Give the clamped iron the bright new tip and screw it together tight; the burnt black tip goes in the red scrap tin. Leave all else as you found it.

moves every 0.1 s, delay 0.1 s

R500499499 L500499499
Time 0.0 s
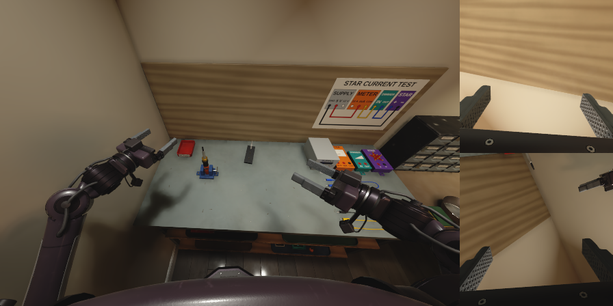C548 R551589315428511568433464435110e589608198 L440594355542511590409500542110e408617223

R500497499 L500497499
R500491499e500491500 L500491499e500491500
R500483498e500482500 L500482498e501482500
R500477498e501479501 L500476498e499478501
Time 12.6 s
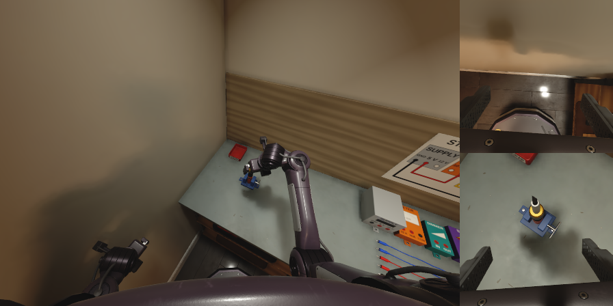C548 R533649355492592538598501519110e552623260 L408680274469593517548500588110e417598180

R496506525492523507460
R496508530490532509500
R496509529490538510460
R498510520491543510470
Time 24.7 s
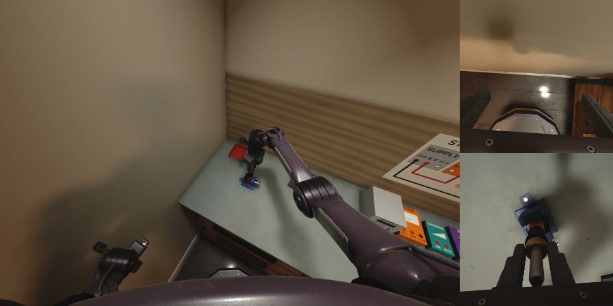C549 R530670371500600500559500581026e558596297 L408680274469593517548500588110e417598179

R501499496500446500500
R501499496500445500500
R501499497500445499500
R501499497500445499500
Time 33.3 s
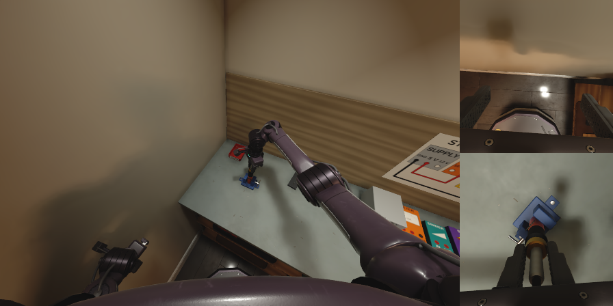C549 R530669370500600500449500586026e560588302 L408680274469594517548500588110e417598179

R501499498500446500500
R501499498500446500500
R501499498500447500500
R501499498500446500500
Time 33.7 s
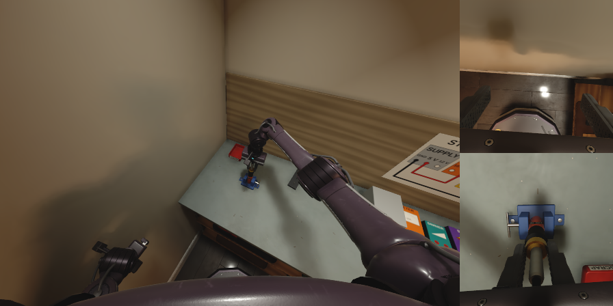C549 R530669371500600500402500521026e560585303 L408680274469593517548500588110e417598179

R501499498500446500500
R501499498500446500500
R501499498500446500500
R501499498500446500500
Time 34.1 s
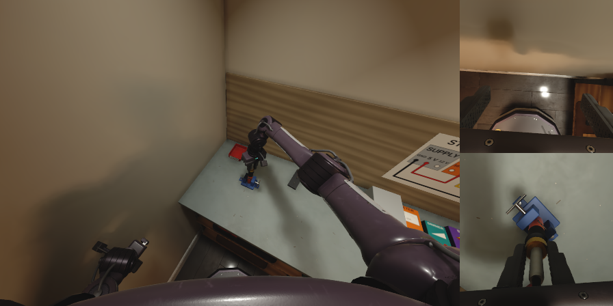C549 R530669371500600500419500442026e559582305 L408680274469594517548500588110e417598179

R500499498500450500500
R500499498500469500500
R500499498500489500500
hold
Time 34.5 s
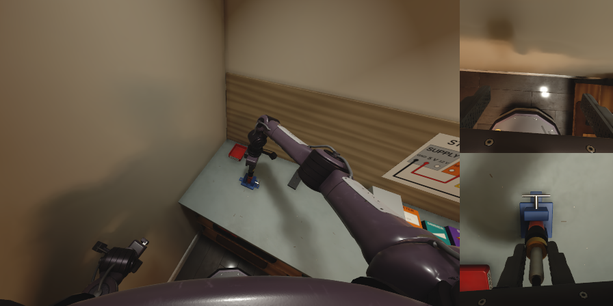C549 R530669371500600500464500407026e559581306 L408680274469593517548500588110e417598179

hold
R500499498500501500514
R500499498500502500500
R500499498500505500500
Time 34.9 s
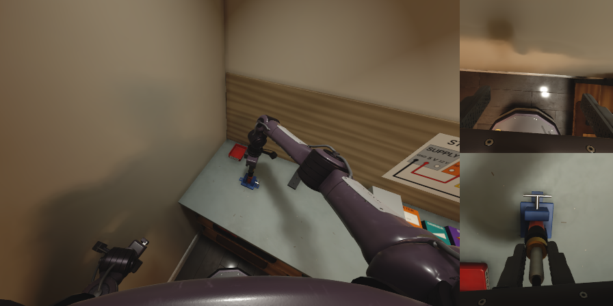C549 R530669371500600500464500407026e559581306 L408680274469593517548500588110e417598179

R500499498500512500500
R501499498500529500500
R501499498500544500500
R501499498500551500500
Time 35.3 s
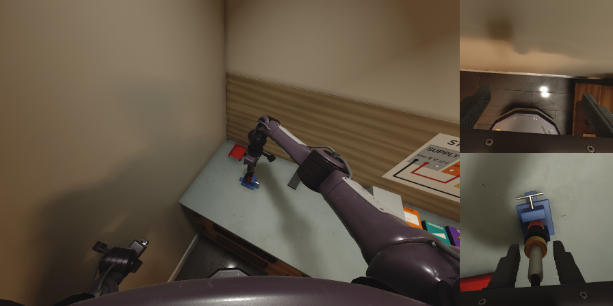C549 R530669371500600500429500429040e559581305 L408680274469594517548500588110e417598179

R501499498500553500500
R501499498501553500500
R501500498501553500500
R501500498500553500500e498508496
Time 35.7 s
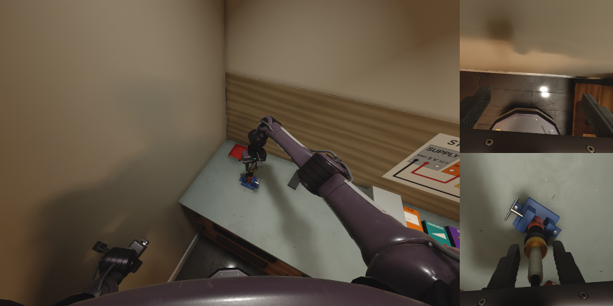C549 R530669371500600500400500503040e560584304 L408680274469594517548500588110e417598179

R501499499500553500500
R501500498500552500500
R501499499500552500500
R501499498500553500500
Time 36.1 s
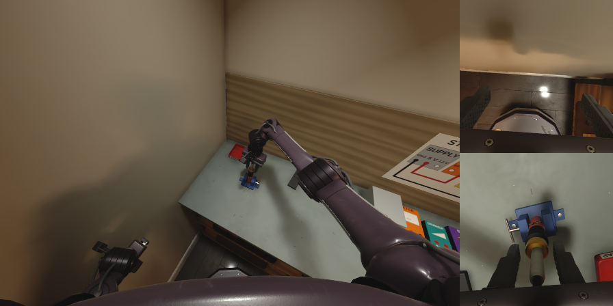C549 R530670371500600500433500574040e559588302 L408680274469594517548500588110e417598179

R501499498500553500500
R501499498500553500500
R501499499500553500500
R500500498500552500500
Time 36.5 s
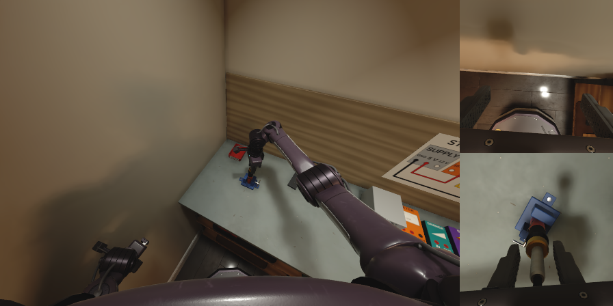C549 R530669371500600500508500600040e559591300 L408680274469593517548500588110e417598179

R500499498500553500500
R500499498500553500500
R501499499500552500500e495513491
R501500499500552500500
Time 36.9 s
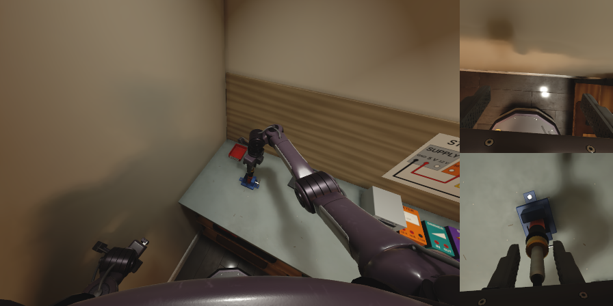C549 R530669371500600500578500563040e558596297 L408680274469594517548500588110e417598179

R501500498500553500500
R500499498500553499500
R501499499500552499500
R500499499501552500500
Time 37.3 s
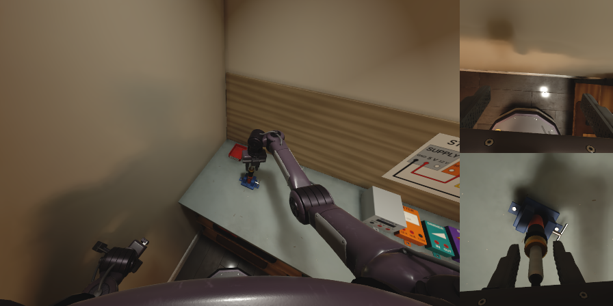C549 R530669371500600499599500487040e554603292 L408680274469594517548500588110e417598179

R501499499501552500500
R501499499500552500500
R501499499500552500500
R500500499501552500500
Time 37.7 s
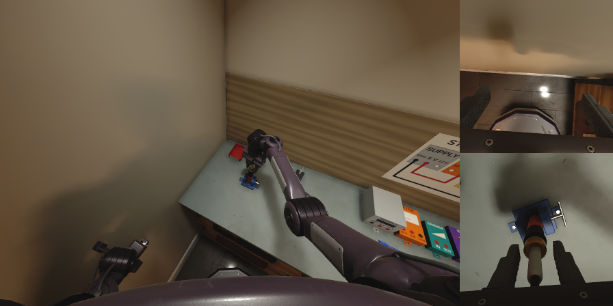C549 R530669371500600499558500419040e551608286 L408680274469594517548500588110e417598180

R501500499501552500500
R501499499500552500500
R500499499500552499500
R500500499500552499500
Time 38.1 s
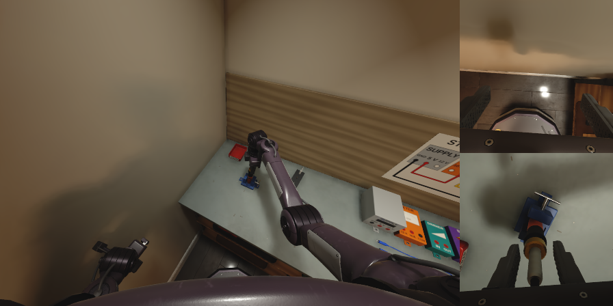C548 R530670371500600500482500402040e549611282 L408680274469593517548500588110e417598180

R501500499501552500500
R502499499501552500500
R501499499500549500500
R501499499500530500500
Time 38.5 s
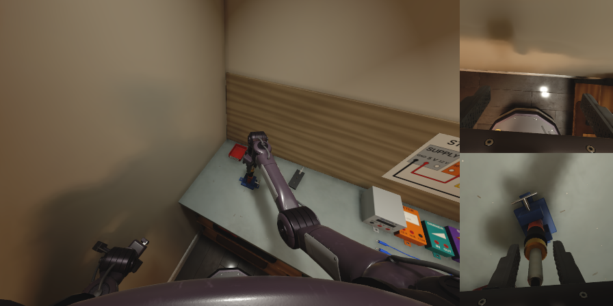C548 R530670371500600500418500443040e546611282 L408680274469593517548500588110e417598180

R501499499500510499500
hold
hold
hold
hold
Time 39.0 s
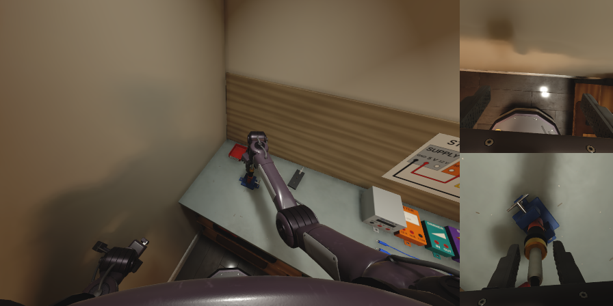C549 R530670371500600500413500451040e546611282 L408680274469594517548500588110e417598180

R501500498500499501460
R501500498500498501500
R501499499500495500500
R501499499500489500500
R501499499500472500500
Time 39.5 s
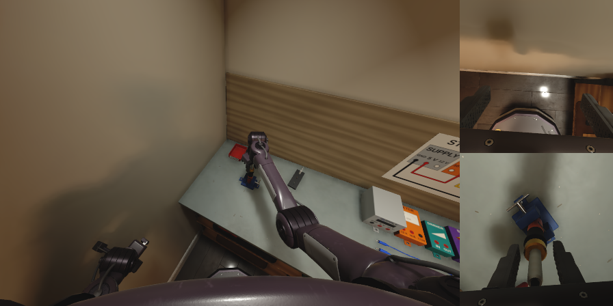C548 R530670371500600500416500446032e547611282 L408680274469594517548500588110e417598180

R500499498500454500500
R500499498500447500500
R499499498500446500500
R499499497500446500500e507495507
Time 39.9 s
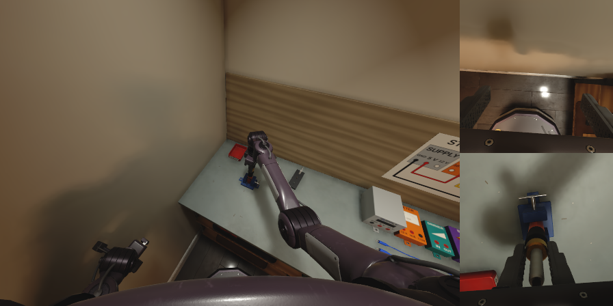C549 R530670371500600500469500405026e548611281 L408680274469593517548500588110e417598179

R499499497500446500500
R499499497500446500500
R499499497500446500500
R499499496500446500500
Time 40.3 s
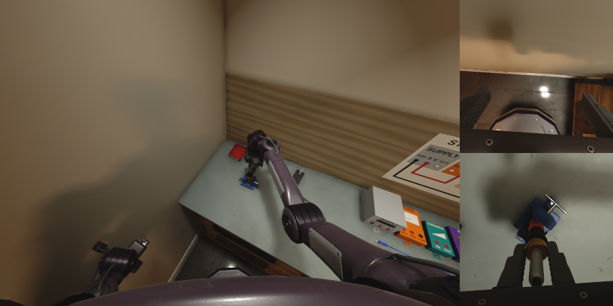C549 R530670371500600500549500413026e551609284 L408680274469593517548500588110e417598179

R499499496499446500500
R499499496499446500500
R500499496499446500500
R500499495499446500500e509481518
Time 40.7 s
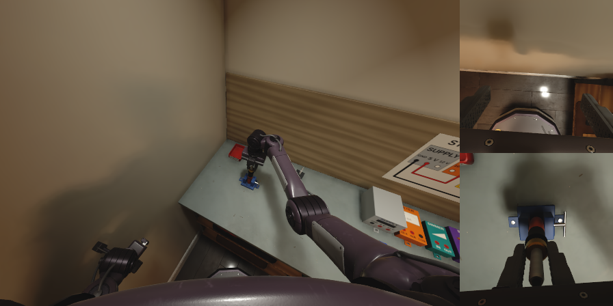C549 R530670371500600501597500477026e554604289 L408680274469593517548500588110e417598179

R500499495499445500500
R501499495499445499500
R501499495499446499500
R501499496499446499500
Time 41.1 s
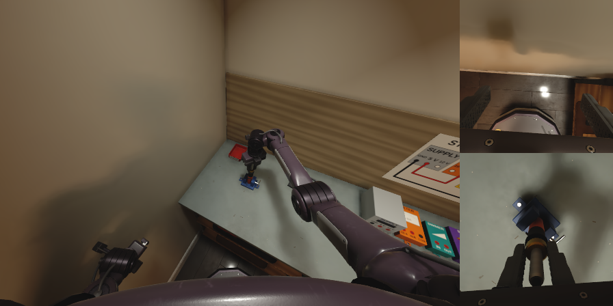C549 R530670370500600501582500557026e558597295 L408680274469594517548500588110e417598179

R501499496499446499500
R502499496500446500500
R502499496500446500500
R502499496500446499500
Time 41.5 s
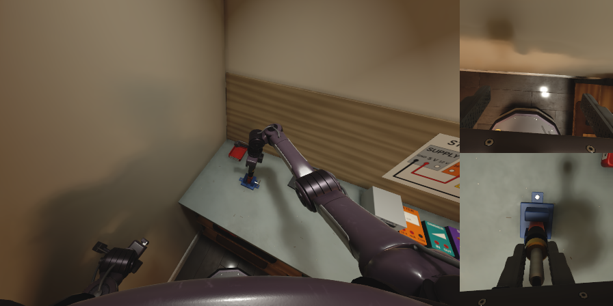C549 R530670371499600500514500599026e560592299 L408680274469594517548500588110e417598179

R502499497500446499500
R502499497500446499500
R502499497500446500500
R502499498500446500500
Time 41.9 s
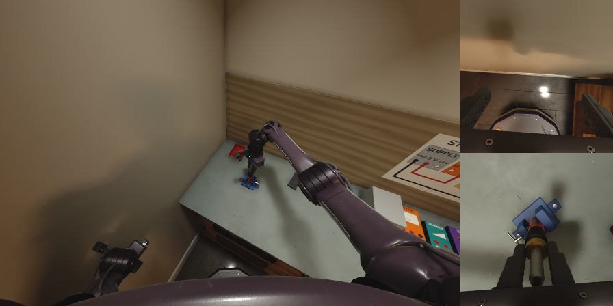C549 R530670370500600500436500577026e560588302 L408680274469593517548500588110e417598179

R502499498500446500500
R502499498500447500500
R501499498500446500500
R501498499500446500500
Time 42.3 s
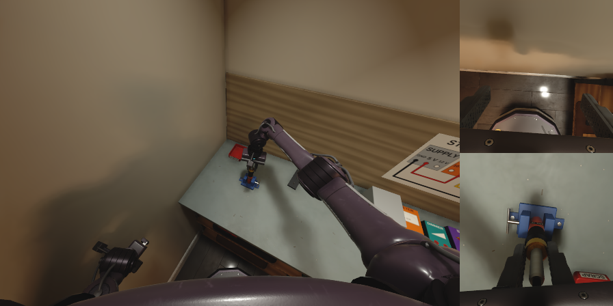C549 R530670370500600500400500506026e560584304 L408680274469593517548500588110e417598179

R501497499500446500500
R500497499500446500500
R500497498501450500500
R500497498501467501500
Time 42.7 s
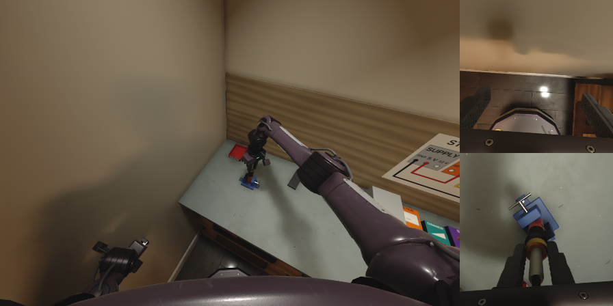C549 R530669370501600500428500431026e560582305 L408680274469594517548500588110e417598179

R500497498500486501500
hold
hold
R501499498500500500500
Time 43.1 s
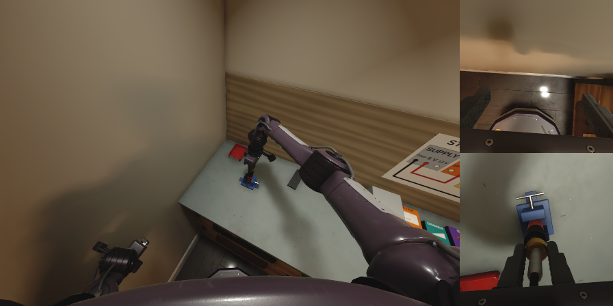C549 R530669370500600500444500417026e560581305 L408680274469594517548500588110e417598179

hold
R501499498500500500510
hold
hold
hold
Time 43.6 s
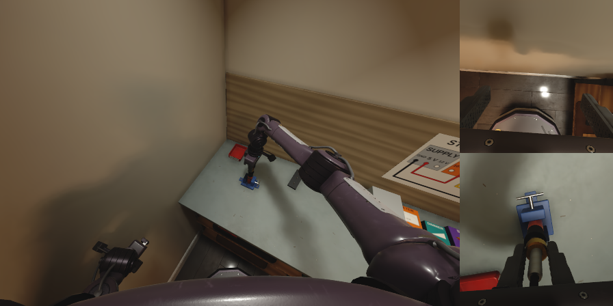C549 R530669370500600500445500417026e560581305 L408680274469593517548500588110e417598179

hold
hold
R501499499500504500500
R501499499500522500500
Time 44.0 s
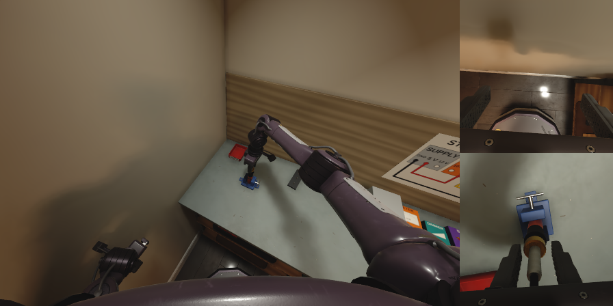C549 R530669370500600500444500417036e560581305 L408680274469594517548500588110e417598179

R501499498500541500500
R501500497500549500500e499508497
R501499498500551500500
R501499498500551500500
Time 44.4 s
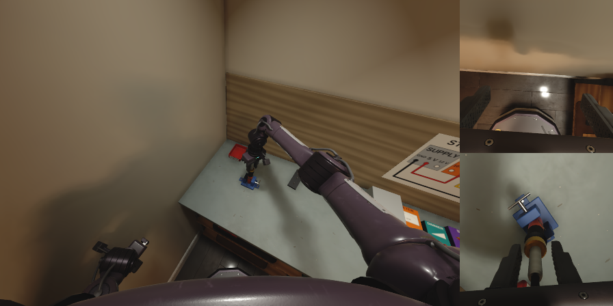C549 R530668370500600500407500464036e560584304 L408680274469593517548500588110e417598179

R501499499501551500500
R500500498500551500500
R501499498500551500500
R501499499500551499500
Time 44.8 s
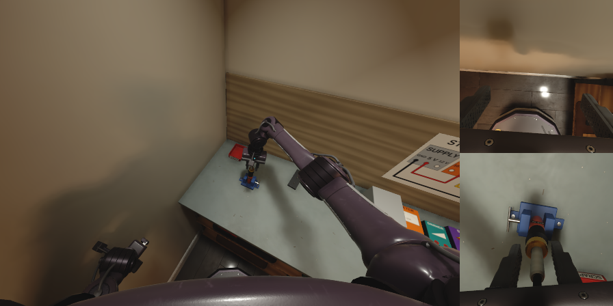C549 R530668370500600500409500541036e560586303 L408680274469594517548500588110e417598179

R501499498500552500500
R500499498500552500500
R501499499500551500500
R500500498500550500500
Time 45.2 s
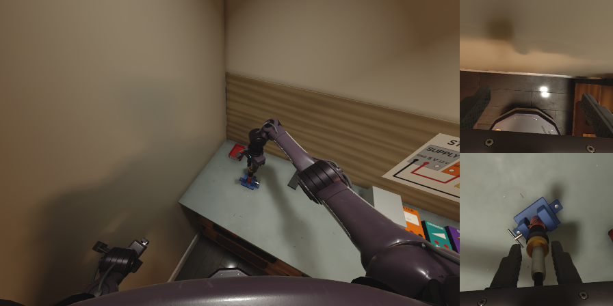C549 R530668371500600500465500594036e559589302 L408680274469594517548500588110e417598179

R501499498500551500500e497510494
R501499499500552500500
R501499498501549500500
R500498500506540502500
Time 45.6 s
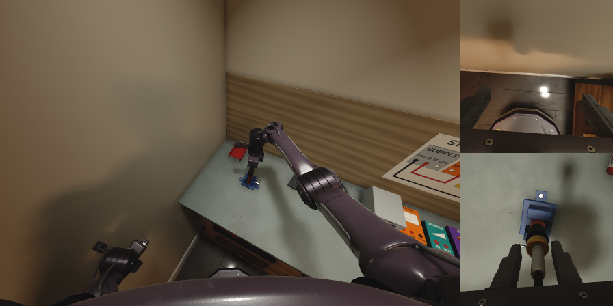C549 R530669371500600500541500591036e559594298 L408680274469594517548500588110e417598179

R500497501511531504500
R500496501513526506500
R501496502513525507500
R500496503513524508500
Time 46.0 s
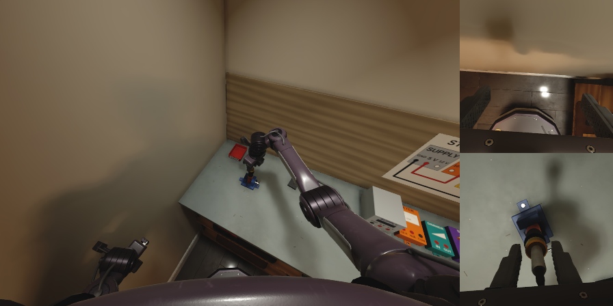C549 R530667372496599517579493561036e565607287 L408680274469593517548500588110e417598179

R499496503513524509500
R499495502513524511500
R500495502511522511500
R500497501507513507500
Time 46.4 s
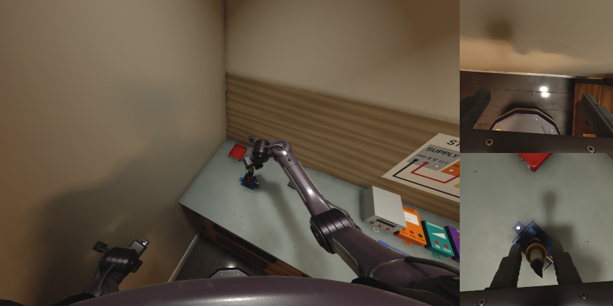C548 R529666373492593537596497527036e572614275 L408680274469594517548500588110e417598180

hold
hold
hold
hold
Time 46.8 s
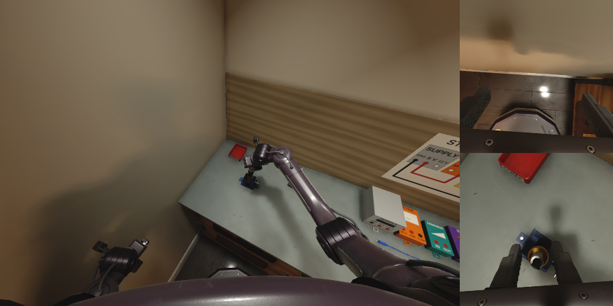C548 R529665374492591541598500519036e573615274 L408680274469594517548500588110e417598180

R501499499500500500464
hold
R501499500
hold
hold
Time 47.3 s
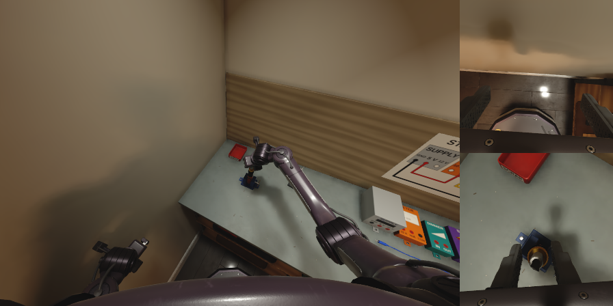C548 R529665374492591541598500519020e573615274 L408680274469593517548500588110e417598180

hold
hold
R500498499
R501489499
R501480499
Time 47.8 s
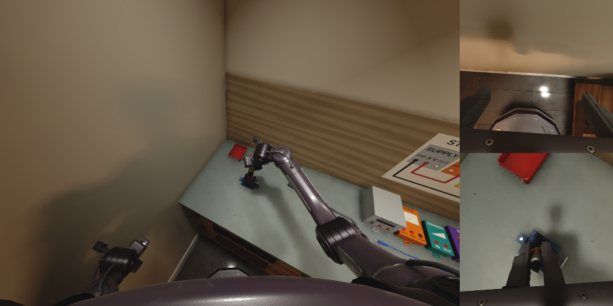C548 R529665374492591541598500519013e573615274 L408680274469593517548500588110e417598180

R501481498
R500486499
R501492499
hold
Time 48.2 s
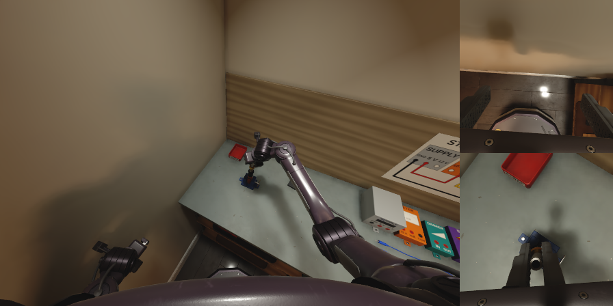C548 R529658374492591541598500519013e570615275 L408680274469593517548500588110e417598180

hold
hold
R500489499
R500477499
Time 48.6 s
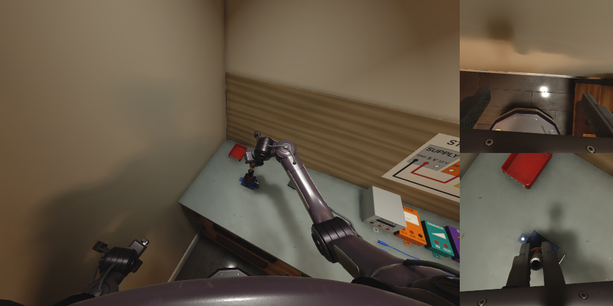C548 R529657374492591541598500519013e569615275 L408680274469593517548500588110e417598180

R500471499
R500470499
R500471499
R502474499
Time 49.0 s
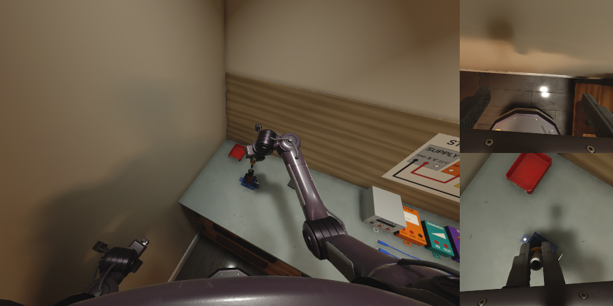C548 R529644374491591542598500519013e560615277 L408680274469593517548500588110e417598180

R512480501501502500500
R524487502502505500500
R533493503503507500500
R537497504504507500500
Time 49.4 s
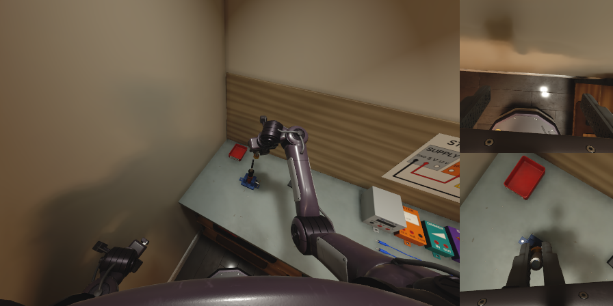C549 R536637375494590544599500514013e559615277 L408680274469594517548500588110e417598180

R534499504504507501500
R527499503503506501500
R514499501
R504499499
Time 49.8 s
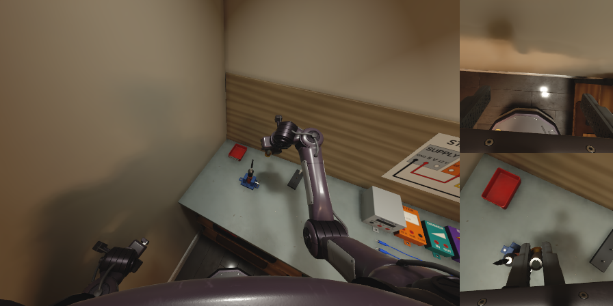C548 R549637377497588548600500505013e565616275 L408680274469593517548500588110e417598180

R500499499
hold
hold
hold
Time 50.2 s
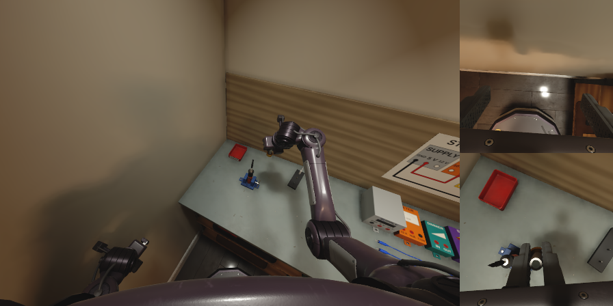C548 R549637377497588548600500505013e566616275 L408680274469594517548500588110e417598180

B500500498
B500500493
B500500486
B501500479
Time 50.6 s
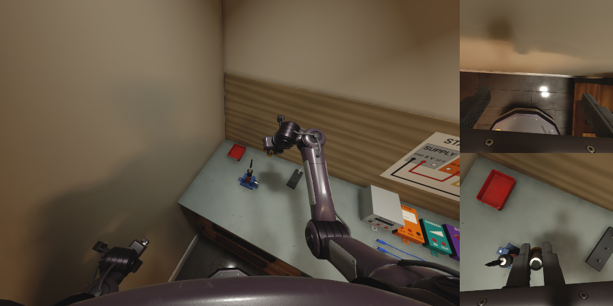C548 R549637377497588548600500505013e566616275 L408680274469594517548500588110e417598180

B501499471
B501499464
B501499458
B502499452
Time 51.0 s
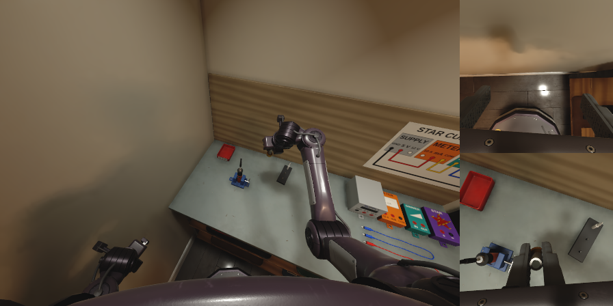C549 R549637377497588548600500505013e566616275 L408680274469593517548500588110e417598180

B502499446
B502499440
B502499435
B502499431
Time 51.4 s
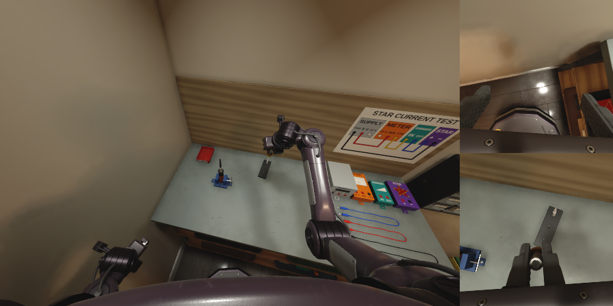C549 R549637377497588548600500505013e566616275 L408680274469594517548500588110e417598180

B502499428
B502498425
B502498422
B502498420
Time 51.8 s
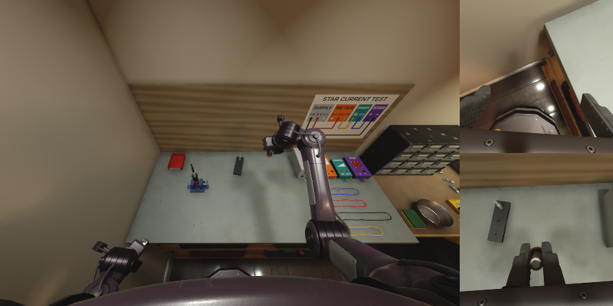C549 R549637377497588548600500505013e566616275 L408680274469594517548500588110e417598180

B503499419
B503499418
B502498418
B502498420
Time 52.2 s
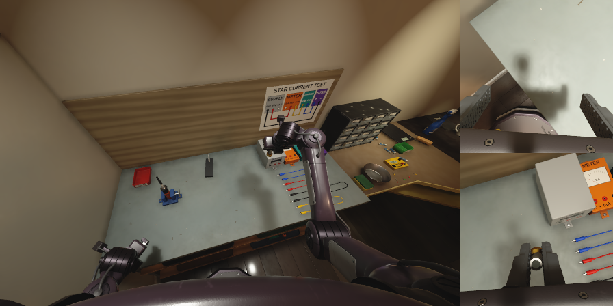C549 R549637377497588548600500505013e566616275 L408680274469594517548500588110e417598179

B502499421
B502499423
B502498425
B503498429
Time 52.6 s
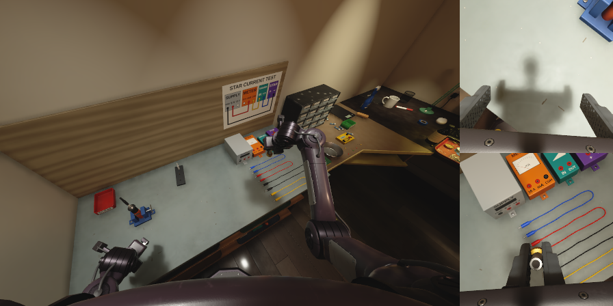C548 R549637377497588548600500505013e566616275 L408680274469594517548500588110e417598180

B502499433
B502499438
B502499442
B502499448
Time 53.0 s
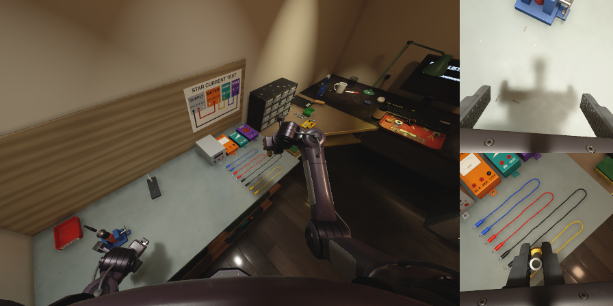C549 R549637377497588548600500505013e566616275 L408680274469593517548500588110e417598180

B501499454
B501499460
B501500467
B501500474
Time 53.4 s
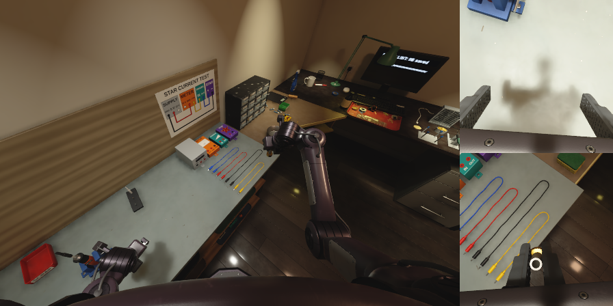C548 R549637377497588548600500505013e565616275 L408680274469593517548500588110e416598180

B500500481
B500500488
hold
hold
